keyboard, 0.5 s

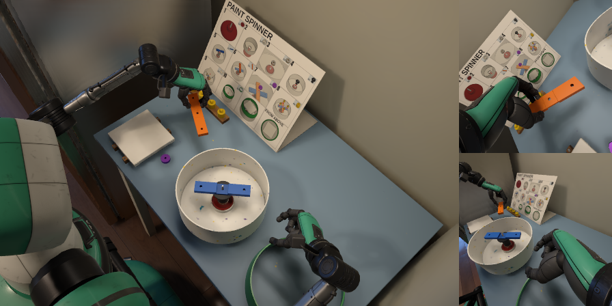R 122 923 366, -60 77 22, 33 -1 94, 25, tips 15 19 124, 15 75 126, 6 43 74, -10 40 66, -21 39 60. L -95 957 778, 1 100 0, -97 1 -26, 24, tips 15 -26 124, 23 -64 126, 6 -65 125, -10 -43 56, -22 -42 51. Base. Camera 1096, 1 85 53, 100 -1 0

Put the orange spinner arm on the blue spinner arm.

L> d36 r33 s97 e7 x15
